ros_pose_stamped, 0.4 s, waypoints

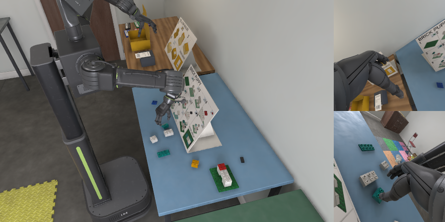R 367 -153 63, -1 0 -100, -96 -29 1, 49, tips 13 8 105, 20 70 105, 5 70 105, -8 34 56, -18 33 50. L 436 189 431, 0 0 -100, -100 0 0, 81, tips 13 10 103, 18 -89 104, 3 -90 105, -11 -90 102, -24 -88 86. Base. Camera 30 -1092 1020, 27 70 -66, 91 -40 -6
right_pose: {position: {x: 0.3673, y: -0.1531, z: 0.0634}, orientation: {x: 0.804, y: -0.595, z: -0.003, w: 0.003}}
right_gripper: {position: 0.0494}
right_thumb: {thumb_x: 0.0126, thumb_y: 0.0083, thumb_z: 0.1048}
right_index: {index_x: 0.0195, index_y: 0.0702, index_z: 0.1052}
right_middle: {middle_x: 0.0051, middle_y: 0.0704, middle_z: 0.1050}
right_ring: {ring_x: -0.0084, ring_y: 0.0339, ring_z: 0.0557}
right_little: {little_x: -0.0183, little_y: 0.0330, little_z: 0.0502}
left_pose: {position: {x: 0.4355, y: 0.1892, z: 0.4306}, orientation: {x: 0.707, y: -0.707, z: -0.001, w: 0.001}}
left_gripper: {position: 0.0806}
left_thumb: {thumb_x: 0.0126, thumb_y: 0.0104, thumb_z: 0.1033}
left_index: {index_x: 0.0177, index_y: -0.0891, index_z: 0.1042}
left_middle: {middle_x: 0.0033, middle_y: -0.0896, middle_z: 0.1052}
left_ring: {ring_x: -0.0105, ring_y: -0.0901, ring_z: 0.1021}
left_little: {little_x: -0.0236, little_y: -0.0879, little_z: 0.0857}
base: {forward: 0.0000, left: 0.0000, turn_left: 0.000}

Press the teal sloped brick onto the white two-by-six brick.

right_pose: {position: {x: 0.3763, y: -0.1347, z: 0.0447}, orientation: {x: 0.840, y: -0.543, z: -0.001, w: -0.001}}
right_gripper: {position: 0.0496}
right_thumb: {thumb_x: 0.0127, thumb_y: 0.0080, thumb_z: 0.1048}
right_ring: {ring_x: -0.0084, ring_y: 0.0339, ring_z: 0.0558}
right_little: {little_x: -0.0181, little_y: 0.0330, little_z: 0.0503}
left_pose: {position: {x: 0.4351, y: 0.1890, z: 0.4309}, orientation: {x: 0.707, y: -0.707, z: -0.001, w: 0.000}}
base: {forward: -0.0002, left: 0.0001, turn_left: 0.000}
